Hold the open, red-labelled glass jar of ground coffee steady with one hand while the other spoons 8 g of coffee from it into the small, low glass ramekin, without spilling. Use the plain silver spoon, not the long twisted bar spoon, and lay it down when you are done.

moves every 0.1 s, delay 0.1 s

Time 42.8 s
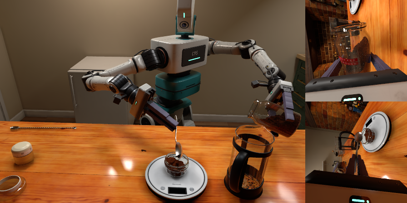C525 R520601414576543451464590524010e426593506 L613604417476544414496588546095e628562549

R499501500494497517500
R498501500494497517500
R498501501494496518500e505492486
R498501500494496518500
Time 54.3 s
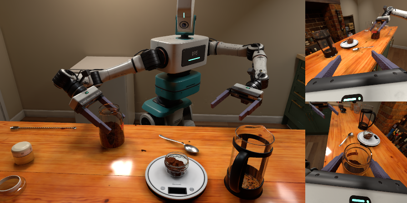C525 R466609430577557470464500407096e423596521 L574606452425528440438500578123e644569563

hold
hold
hold
R500500500501500500528
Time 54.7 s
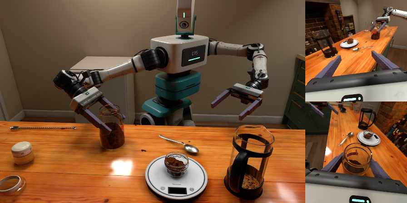C525 R466610430576557470463499407096e423596521 L574606452425528440438500578123e644569563

hold
hold
hold
hold
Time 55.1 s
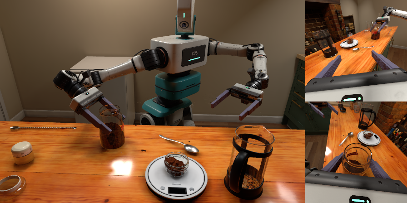C525 R467610430576557470464500407096e423596521 L574606452425528440438500578123e644569563

hold
hold
hold
R499500500
R497497501
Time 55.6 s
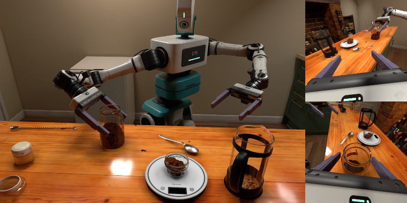C525 R466610430576557470463500407124e423596521 L574606452425528440438500578123e644569563

R493493503
R487487506
R482482507e499496499
R479476508e499494496
